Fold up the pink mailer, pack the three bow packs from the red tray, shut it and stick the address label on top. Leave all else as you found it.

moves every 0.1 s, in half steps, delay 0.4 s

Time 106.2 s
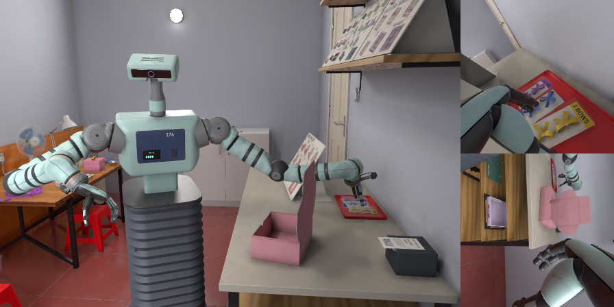C512 R404599501517584449595500532056t513505605i518573605m504574605e318583552 L636627616531595501487505401079t512507604i518415606m504415605e550594618

hold
L506510487488514503500
L512522475477526507500
L508526482482520505500
L502524492
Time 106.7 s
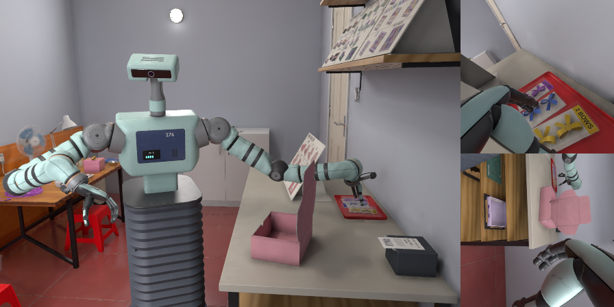C512 R404599501517584449595500532056t513505605i518573605m504574605e318583552 L637627618532595501487505401079t512507604i518415606m504415605e550594620

L499512497498502499500
L497502497
L496500489
L497500483
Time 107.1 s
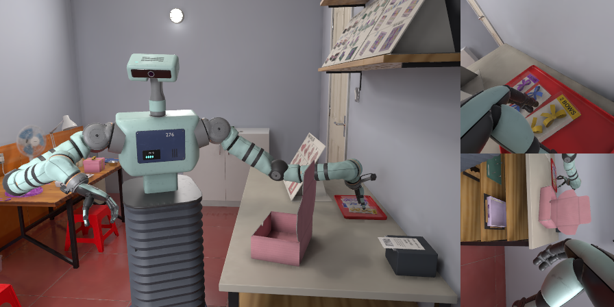C512 R404599501517584449595500532056t513505605i518573605m504574605e318583552 L638632614528595487475494403079t512507604i518415606m504415605e550594622

L498500481
L497500483m499502501
L496498489
L497496497m499503501
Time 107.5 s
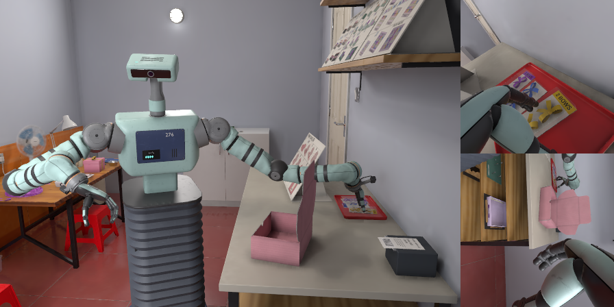C512 R404599501517584449595500532056t513505605i518573605m504574605e318583552 L638633612528595487474494404079t512507604i518415606m504414605e549594621

L498482508500500500500
L498468519505500498500
L497472536513500495500e498506523
L494484546518500495500m500499500
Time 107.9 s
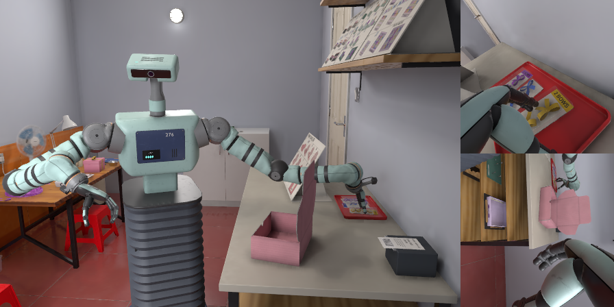C512 R404599501517584449595500532056t513505605i518573605m504574605e318583552 L638633609528595487474494404079t512507604i518415606m504414605e549594619

L497492531512500497500
hold
hold
hold
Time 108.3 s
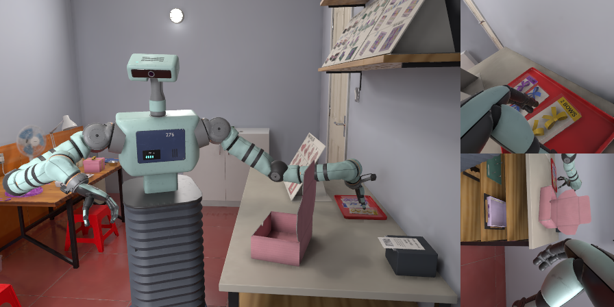C512 R404599501517584449595500532056t513505605i518573605m504574605e318583552 L638629613529595492474500404078t512507604i518415606m503416606e549595622

L501508503t500496501m500502500
L505520504t500493501i500502500m500504500
L505524503
L505524503t500496500i500502500m500504500
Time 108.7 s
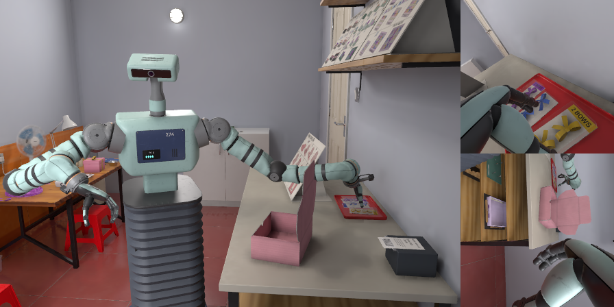C512 R404599501517584449595500532056t513505605i518573605m504574605e318583552 L638629617531595497474505404079t512507604i518415606m503415606e549596624

L505524503t500497500i500503500m500504500
L504522502499502497500m500504500
L501510503t500497500i500503500m500504500
Li500502500m500505500
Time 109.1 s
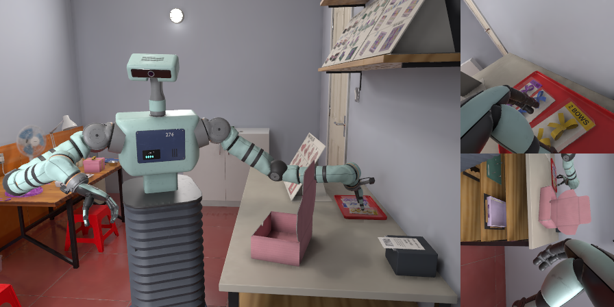C512 R404599501517584449595500532056t513505605i518573605m504574605e318583552 L639633617531595497474505404071t512501605i518417606m503418606e549595624

L499498502t500497500i500502500m500505500
L499498502t500497500i500502500m500505500
Lm500505500
L499494502t500497500i500502500m500505500
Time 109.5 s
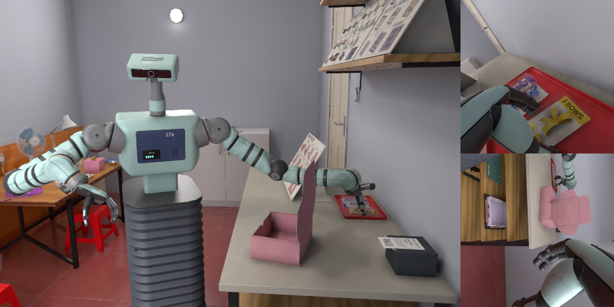C512 R404599501517584449595500532056t513505605i518573605m504574605e318583552 L640638617531595497473505404064t513498605i517421606m503423606e550594623

L498474504t500497500m500505500
L499452502t500502500i500502500m500500499
L497446501
L497448501i500502500
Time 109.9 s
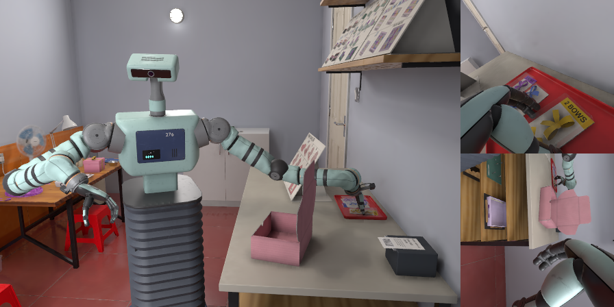C512 R404599501517584449595500532056t513505605i518573605m504574605e318583552 L640638617531595496473505404057t513496605i517423606m503429606e550594623

L497466501
Lt500501500i500502500
Li500502500
Lt500501500
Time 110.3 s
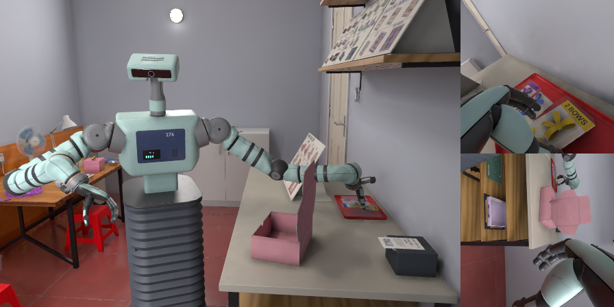C512 R404599501517584449595500532056t513505605i518573605m504574605e318583552 L640630618532595496473505404057t513497605i517425606m503430605e550594624

Lt500501500i500502500
Lt500501500i500502500
Lt500501500i500502500
Lt500501500i500502500
Lt500501500i500503500
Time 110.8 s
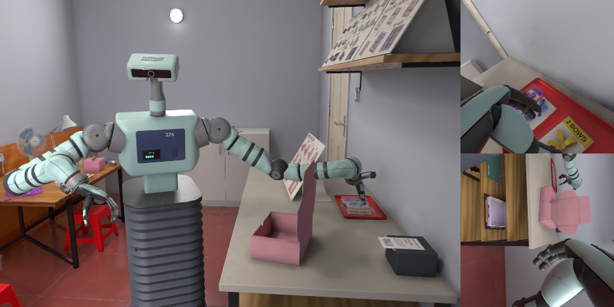C512 R404599501517584449595500532056t513505605i518573605m504574605e318583552 L640626618531595497473505404057t513499605i517428606m503429605e550594624

Lt500502500
Li501504500
Li501505500
Lt500501500i500506500
Lt500501500i500506500
Lt500501500i500507500
Lt500501500i500507500
Li500507500
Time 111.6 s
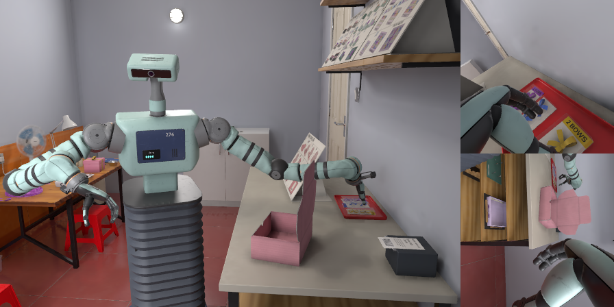C512 R404599501517584449595500532056t513505605i518573605m504574605e318583552 L640626618531595497473505404057t512501605i518434606m503429605e550594624

Lt500501500i500508500
Li500508500
Li500508500
Li500508500
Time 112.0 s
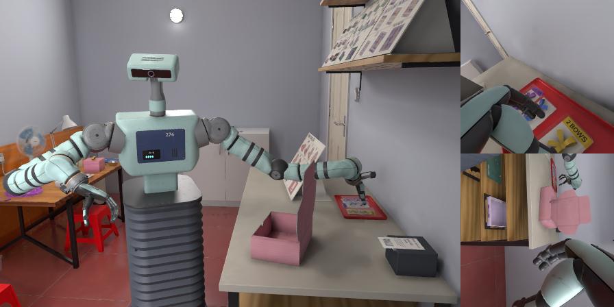C512 R404599501517584449595500532056t513505605i518573605m504574605e318583552 L640626618531595497473505404054t512503605i518442606m503429605e550594624

Lt501498500i500505498m500501500
Lt501491501i499506497m500503500
Lt500497500i500503500m500504501
Lt500497500m500505501
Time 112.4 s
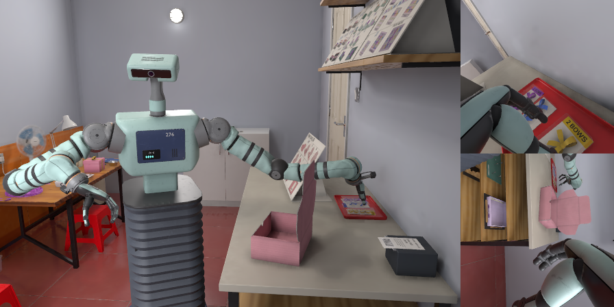C512 R404599501517584449595500532056t513505605i518573605m504574605e318583552 L640626618531595497473505404050t512504605i518451606m503429605e550594624

Lt500499499m500505500
Lm500505500
Lt500497500m500506500
Lt500494500m500505500
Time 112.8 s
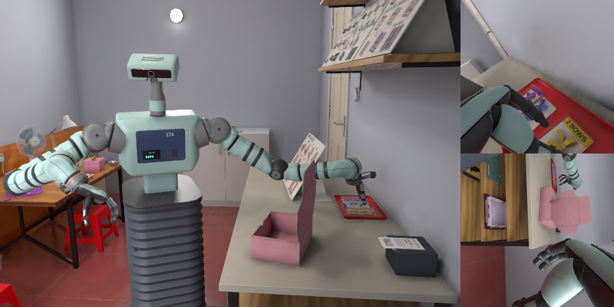C512 R404599501517584449595500532056t513505605i518573605m504574605e318583552 L640626618531595497473505404040t513498605i517458604m503432605e550594624

Lt500494500m500506500
Lt500494500m500506500
Lt500493500m500505500
Lt500492500m500506500
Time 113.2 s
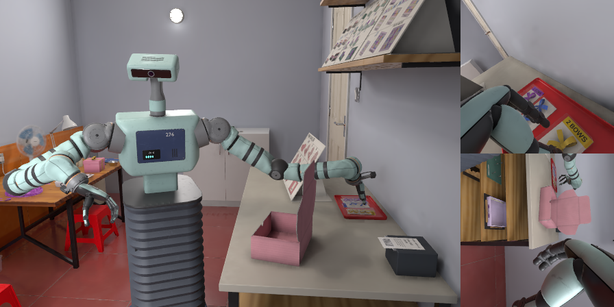C512 R404599501517584449595500532056t513505605i518573605m504574605e318583552 L640626618531595497473505404035t513496605i518459605m503439606e550594624

Lt500492500m500506500
Lt500492500m500506500
Lt500493500m500506500
Lt500493500m500506500
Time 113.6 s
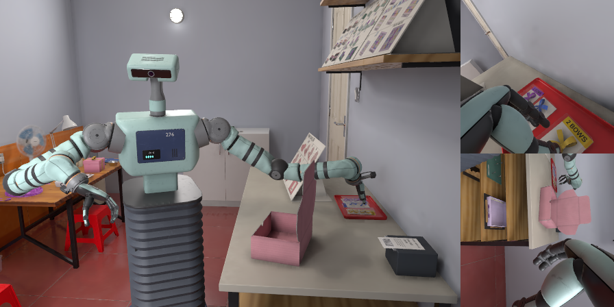C512 R404599501517584449595500532056t513505605i518573605m504574605e318583552 L640626618531595497473505404023t513488605i518459605m503446605e550594624

Lt500493500m500506500
Lt500493499
Lt499495500i500497501m500496500
L497496501500498500500t499503500i500486501m500487500
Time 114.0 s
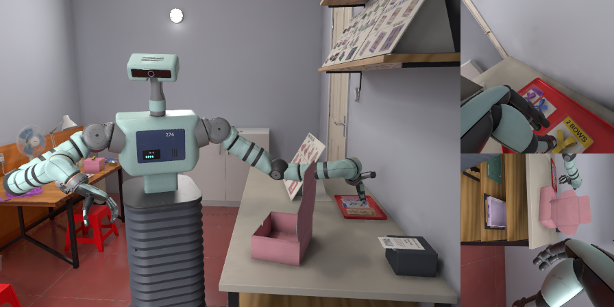C512 R404599501517584449595500532056t513505605i518573605m504574605e318583552 L640626618531595497473505404012t513480605i518459605m503452606e550594624

L496498500t500510500i500482500m500483500
L496500500500498500500t500515500i500480500m500482500
L496500500500498500500t500517500i500480499m500482500
L496498500500498500500t500518500i500480500m500484500
